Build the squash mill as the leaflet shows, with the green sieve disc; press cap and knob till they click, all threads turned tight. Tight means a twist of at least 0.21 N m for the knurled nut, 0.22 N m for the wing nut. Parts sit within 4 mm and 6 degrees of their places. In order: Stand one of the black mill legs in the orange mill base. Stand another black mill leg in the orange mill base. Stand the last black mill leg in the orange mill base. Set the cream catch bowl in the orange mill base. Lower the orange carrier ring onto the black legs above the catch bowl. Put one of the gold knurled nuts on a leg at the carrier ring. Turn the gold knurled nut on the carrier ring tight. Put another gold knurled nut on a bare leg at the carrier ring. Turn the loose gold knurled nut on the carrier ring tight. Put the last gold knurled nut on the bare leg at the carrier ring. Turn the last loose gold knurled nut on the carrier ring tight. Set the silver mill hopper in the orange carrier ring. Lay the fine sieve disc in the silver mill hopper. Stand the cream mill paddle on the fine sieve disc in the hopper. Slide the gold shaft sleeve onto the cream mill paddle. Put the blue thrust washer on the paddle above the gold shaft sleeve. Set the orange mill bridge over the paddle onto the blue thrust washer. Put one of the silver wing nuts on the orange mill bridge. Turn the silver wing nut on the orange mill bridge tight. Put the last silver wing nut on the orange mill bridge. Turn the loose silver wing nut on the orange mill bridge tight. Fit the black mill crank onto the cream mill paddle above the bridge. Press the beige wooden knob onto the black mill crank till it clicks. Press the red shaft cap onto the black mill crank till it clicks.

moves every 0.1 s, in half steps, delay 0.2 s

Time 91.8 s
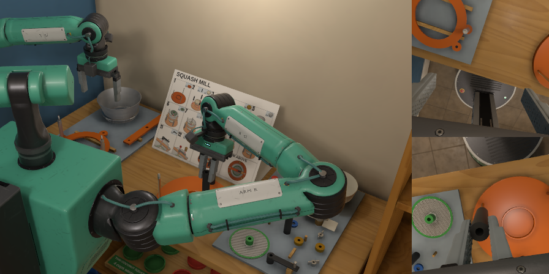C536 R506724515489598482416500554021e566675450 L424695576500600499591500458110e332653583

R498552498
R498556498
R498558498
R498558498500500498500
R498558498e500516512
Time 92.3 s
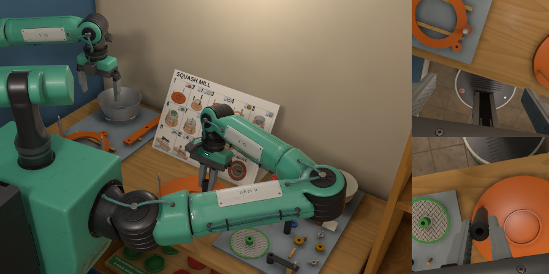C536 R506735515489598482416500554021e567679450 L424695576500600499591500458110e332653583

R498554498
R498542498
R498530498
R498520498
R498514498
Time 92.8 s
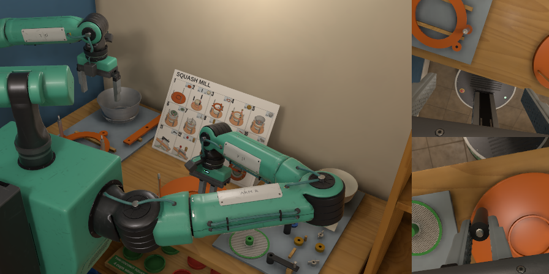C536 R506749515490598482416501554021e567683452 L424695576500600499591500458110e332653583

R498506498
hold
R498500498
hold
R498498498
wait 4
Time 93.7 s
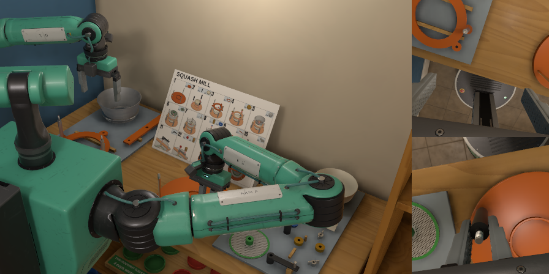C536 R506751515490598482416501554021e567684452 L424695576500600499591500458110e332653583

hold
hold
hold
R498498498500500500518
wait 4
R500488502
R501470504
R505448505
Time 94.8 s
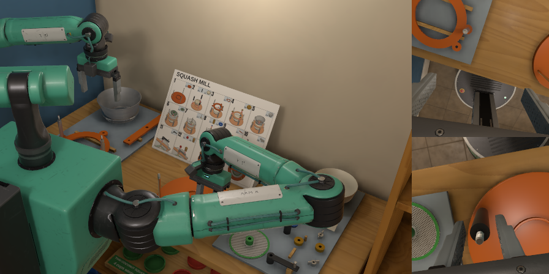C536 R506751515490598482416501554039e567684452 L424695576500600499591500458110e332653583

R507434503
R516434501
R531444498502500498500
R542464494505500497500
R546482493507500495500e501498462
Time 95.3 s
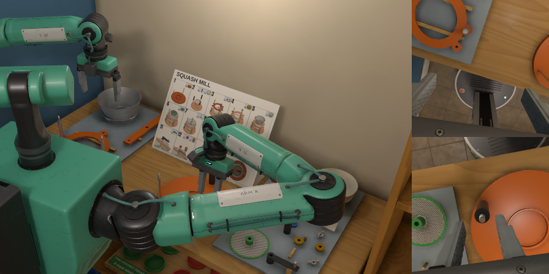C536 R508739516490598482416501554039e567680450 L423695576500600499591500458110e332653583

R558496493507500495500e500504459
R579500491507500495500e500512447
R596504490507500495500
R602506487507500495500
R606506488507500493500
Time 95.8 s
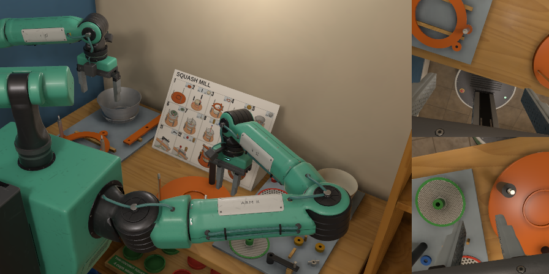C536 R525735515493599488416500554039e567682435 L423695576500600499591500458110e332653583

R606504488507500493500
R606504488509500494500
R604506490509500494500
R594510490509500494500
R575518492507500493500
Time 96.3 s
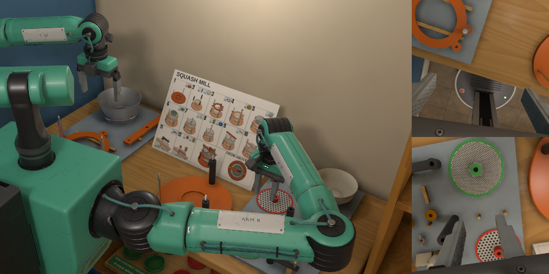C536 R553737511497600496416500555039e566688421 L424695576500600499591500458110e332653583

R550526495
R523528498
R504520499
hold
hold
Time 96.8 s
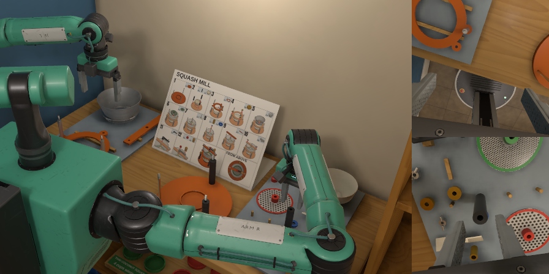C536 R568742510500600499416500554039e565690417 L424695576500600499591500458110e332653583

hold
R498500500
R498516500
R498532500502502498500
R496534499
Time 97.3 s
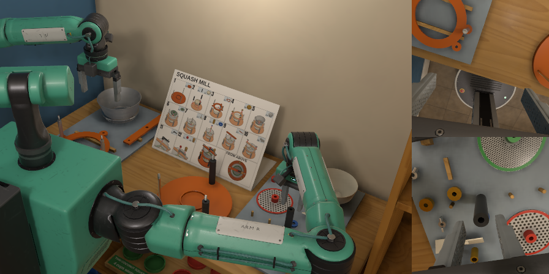C536 R568745510500600499416501555039e565690417 L424695576500600499591500458110e332653583

R496530497
R496522499e501496506
R496516499
R498506500
hold
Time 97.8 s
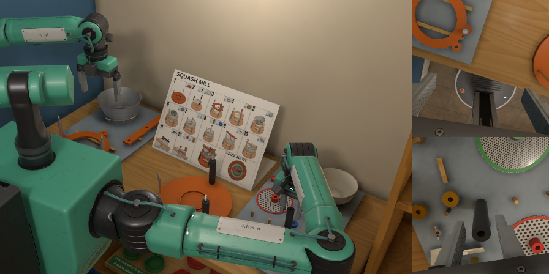C536 R568752510501600500417500555039e565690417 L424695576500600499591500458110e332653583

R498498500
R496498499500500500461
hold
hold
hold
hold
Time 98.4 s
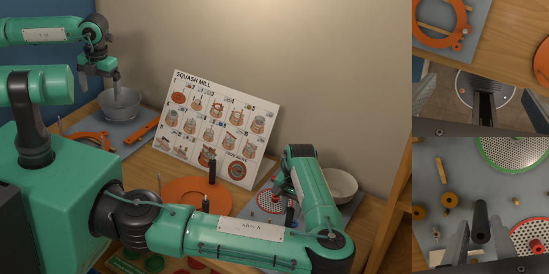C536 R568753510501600500417500555021e565691417 L424695576500600499591500458110e332653583

hold
R498476500
R494452501
R475436505
R449432512
R423440520
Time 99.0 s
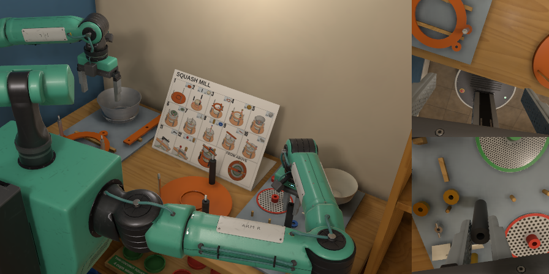C536 R567747510501600500417500555021e565690417 L424695576500600499591500458110e332653583

R405450526e507478546
R397458529e508474554
R393458528e507470558
R393460526e504466564
R395458527
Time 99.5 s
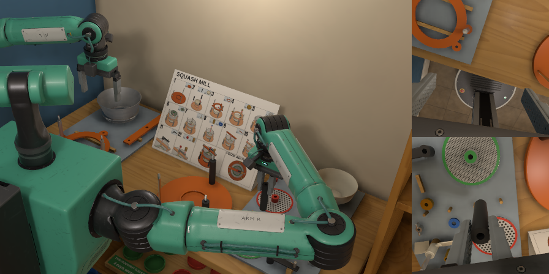C536 R543733517501600500417501555021e567684428 L424695576500600499591500458110e332653583

R395460527
R395460527
R395460529
R395460529e484454591
R395460527e475450595
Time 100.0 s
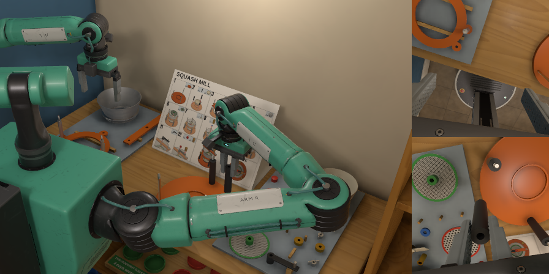C536 R519724524501600500417501555021e567677443 L424695576500600499591500458110e332653583

R395460527500498500500e472450594
R395460527e465452595
R395460527e457452594
R397460527e452454591
R401462526e447456585
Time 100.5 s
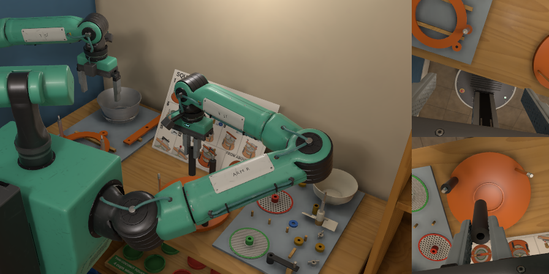C536 R493714532502600500416501555021e561664467 L424695576500600499591500458110e332653583

R416474522e451466572
R431490517e460478558
R458510508
R481520502
R496518497
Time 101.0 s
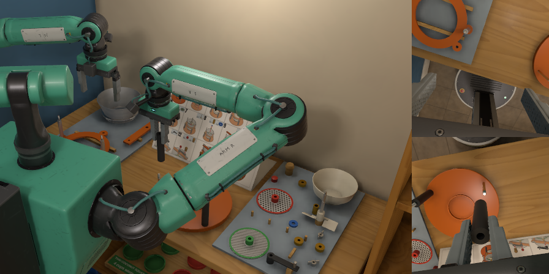C536 R470708538502600500416501555021e547653488 L423695576500600499591500458110e332653583

hold
hold
hold
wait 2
R502498498
hold
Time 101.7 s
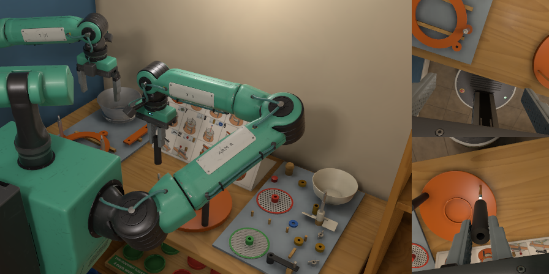C536 R470711538501600500416501554021e548655489 L423695576500600499591500458110e332653583

R500500498
hold
hold
hold
R500514498
R500532498
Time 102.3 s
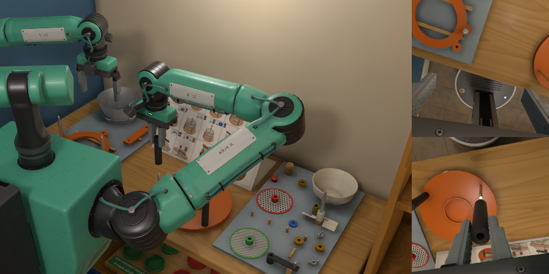C536 R470711538501600500416501555021e548655489 L423695576500600499591500458110e332653583

R500542498
R498540498
R498530498
R498520498
R499512496
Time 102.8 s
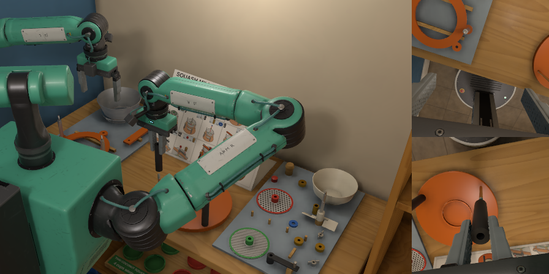C536 R470719539501600500416501555021e548659491 L423695576500600499591500458110e332653583

R499510496e500502502
R500510498e500500500
R500510500
hold
R498500498
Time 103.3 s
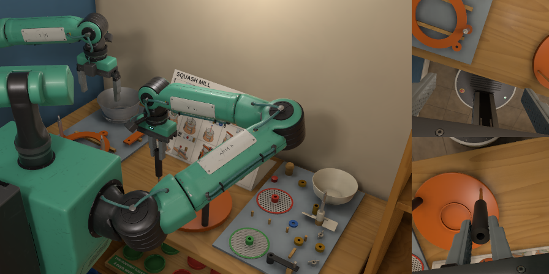C536 R470723538501600500416501555021e549660491 L423695576500600499591500458110e332653583

hold
hold
R500518498
R500538498
R501552496
R498556498
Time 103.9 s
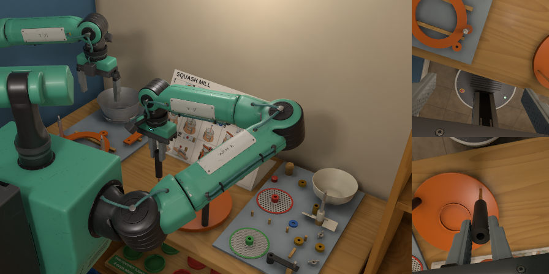C536 R470727538501600500416501554021e549663492 L423695576500600499591500458110e332653583

R498558498
R498560498e501530515
R501558496e500526512
R500554498
R500542498
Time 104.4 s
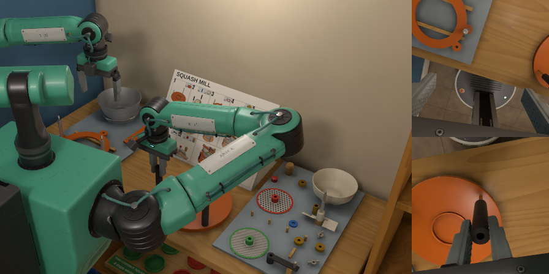C536 R470742539501600500416501554021e549670496 L423695576500600499591500458110e332653583

R500530498
R498520498
R498514498
R500506498
hold
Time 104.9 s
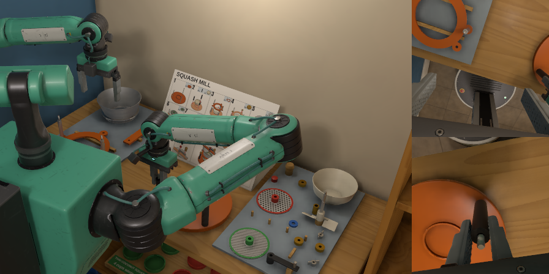C536 R470751538501600500416501554021e549674497 L423695576500600499591500458110e332653583

hold
R500502498
R500498498
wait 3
R498498498500500500518
hold
hold
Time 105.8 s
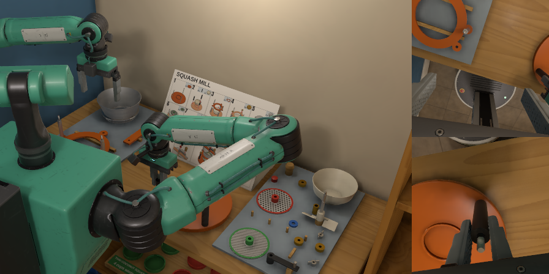C536 R470751539501600500416501554021e550675497 L423695576500600499591500458110e332653583

hold
R500498498
R500482498
R502462498
R508440500
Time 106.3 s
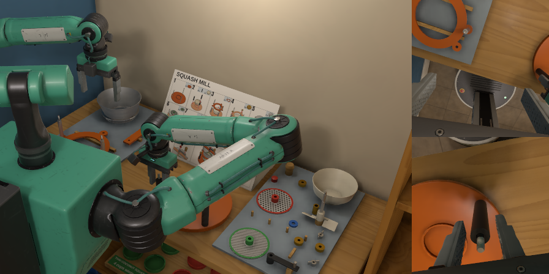C536 R470751538501600500416501554039e549675497 L423695576500600499591500458110e332653583

R514428501500500500488
R524434503498500498500
R534452504498502498500
R549474508498504498500e517492467
R563492510496504497500e519498465
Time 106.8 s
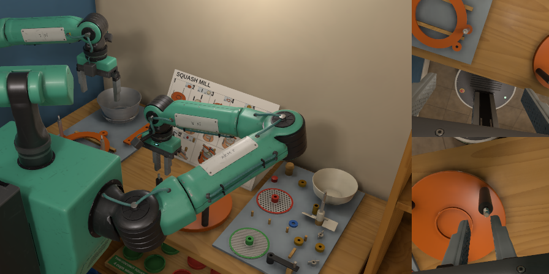C536 R475735539502600500416502555027e552668491 L423695576500600499591500458110e332653583

R583500514497504495500
R598504519497504495500
R610508519497504495500
R610508521497504495500
R610506521497504495500e518512461
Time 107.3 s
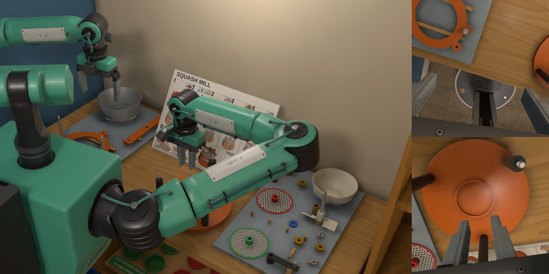C536 R494735543504600497418506558027e557669482 L423695576500600499591500458110e332653583

R610506521497504495500e515512466
R612506520497504495500e512512472
R612506520497504495500e508510481
R612506522497504493500
R608506521497504493500
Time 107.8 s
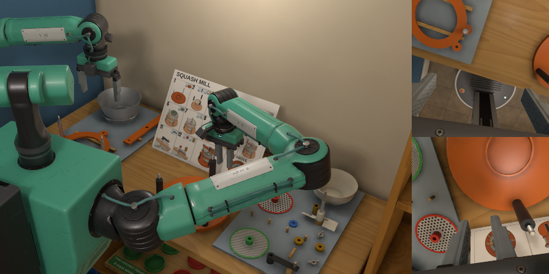C536 R524737548507600493421510560027e562673471 L423695576500600499591500458110e332653583

R610506521497506493500
R610506521497506495500
R610506521499504494500
R610506521497504493500e495502517
R610506521497504493500
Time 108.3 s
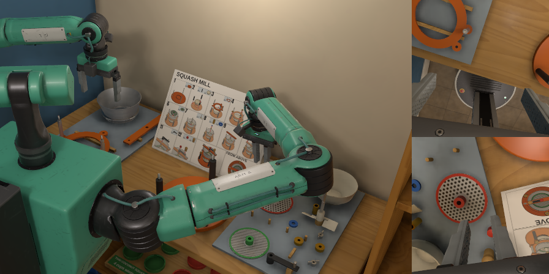C536 R556739555511599489424515563027e563676468 L424695576500600499591500458110e332653583

R610504523497504493500
R608506523497504493500
R608504523499504494500
R596510521499504494500
R578518517499504494500
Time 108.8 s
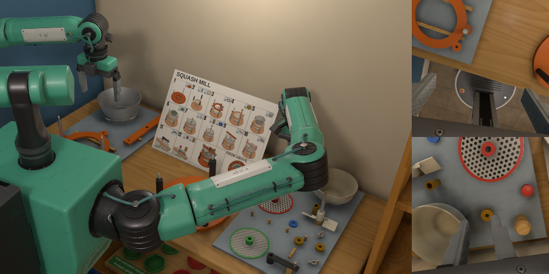C536 R582741559514598486427520566027e562678474 L424695576500600499591500458110e332653583

R551526512499502496500
R521528506
R504518503
R496506501
hold
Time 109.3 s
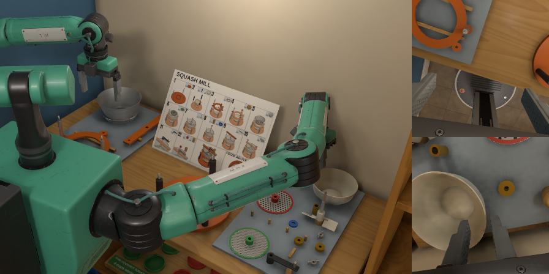C536 R597747562516597484429523567027e559682482 L424695576500600499591500458110e332653583

R496498499
hold
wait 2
R494496499
hold
hold
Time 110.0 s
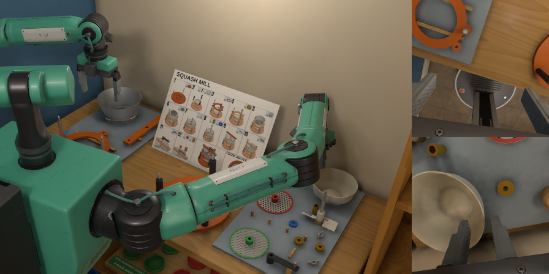C536 R597748563517597485429523567027e559683483 L424695576500600499591500458110e332653583

hold
R499516496
R500536492
R502542490
R503534493
R503524494
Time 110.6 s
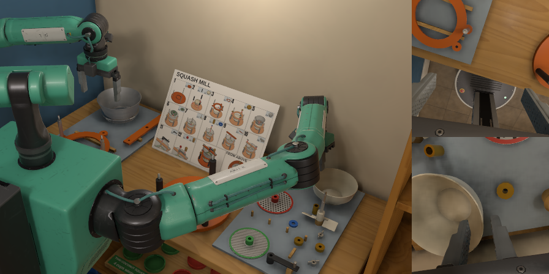C536 R597751562517597484429523567027e559684482 L424695576500600499591500458110e332653583

R501516496
R498506498
hold
R498498498
R498498498500500500473
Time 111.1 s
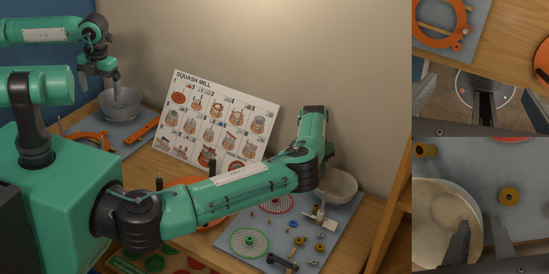C536 R598758561517597485429523567027e560687482 L424695576500600499591500458110e332653583

hold
hold
hold
hold
hold
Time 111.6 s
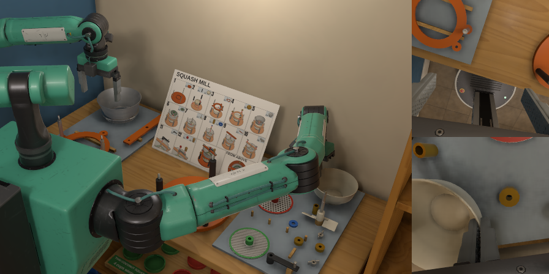C536 R598758561516597485429523567002e560687482 L424695576500600499591500458110e332653583

R494476499
R486454497
R462438495e502466492
R436432492e503462484
R414432492e503464482
R406440490e501468484
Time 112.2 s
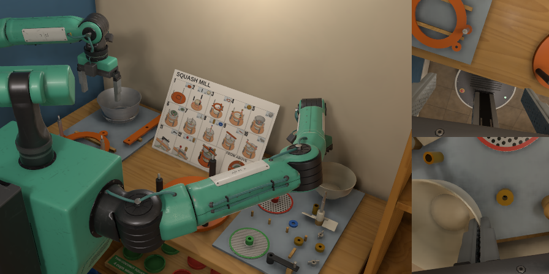C536 R593750561516597485429522567002e560683480 L424695576500600499591500458110e332653583

R400450491
R398456490
R392462489
R390470489
R388478490
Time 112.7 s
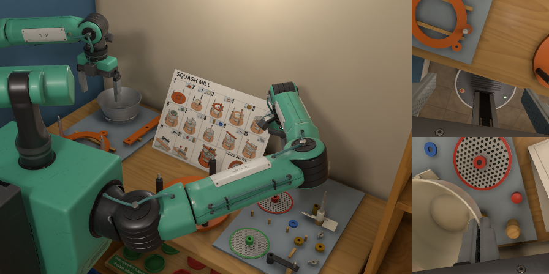C536 R569736559517597485429523567002e561675474 L424695576500600499591500458110e332653583

R390484491e491484517
R388486489e487482524
R388488489e484482530
R386488490
R388488490
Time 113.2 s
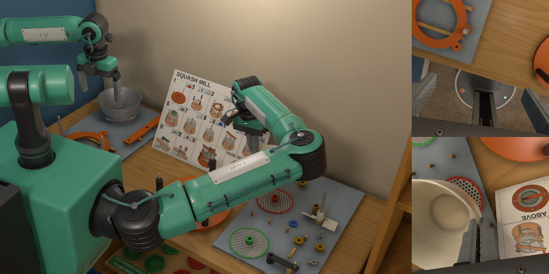C536 R538732556517597485429523567002e559670477 L424695576500600499591500458110e332653583

R388490489
R390492489
R390494489e470484549
R392500489
R406512490
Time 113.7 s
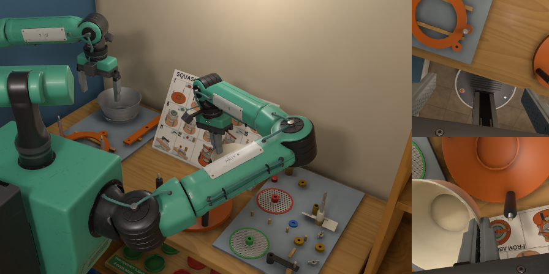C536 R510730554517597485429523567002e553666487 L424695576500600499591500458110e332653583

R422526491
R436540492
R444550493
R454556493e478522539
R465558493e481522533
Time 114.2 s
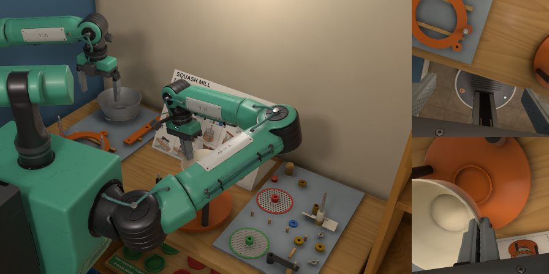C536 R490738553517597485429523567002e547668498 L423695576500600499591500458110e332653583

R478548496
R493534497
R498516498
hold
R498498498
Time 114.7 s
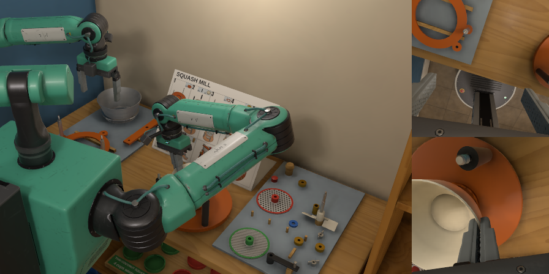C536 R485749552517597485429523567002e545672503 L423695576500600499591500458110e332653583

hold
hold
hold
R503498496
hold
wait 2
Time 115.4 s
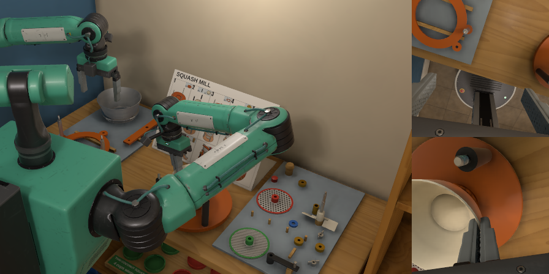C536 R485750552517597485429522567002e545673503 L423695576500600499591500458110e332653583

R500510498
R498522498500498498500
R498524498
R498518498
R498514498
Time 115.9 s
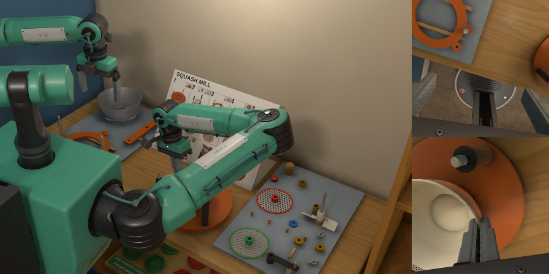C536 R485753552517597485429523566002e545674503 L423695576500600499591500458110e332653583

R498510498
R500508498
R500508498
hold
hold
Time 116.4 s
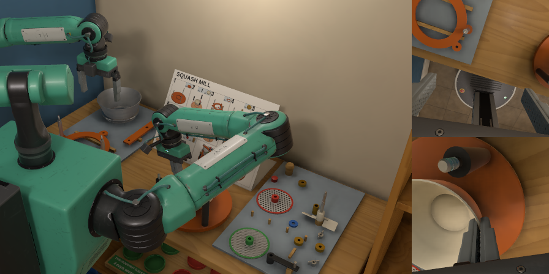C536 R485757552517597485429523566002e545677504 L423695576500600499591500458110e332653583

R500500498500500500524
hold
hold
hold
R498494498 L499498494
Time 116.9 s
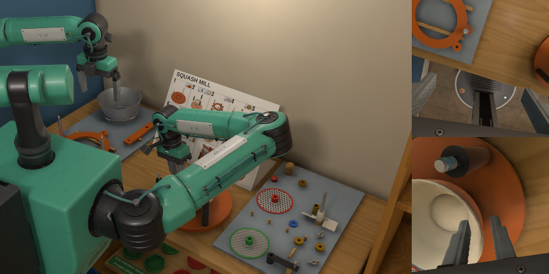C536 R485757552518597485429523566026e545677505 L423695576500600499591500458110e332653583

R496478499 L502498478
R493460503 L504496456
R491450504502500500500 L508494428
R487450506502500500505 L510492408
R468460516502500502500 L512492398e528468491
R445470530503502505500e463486536 L512494394e533464488
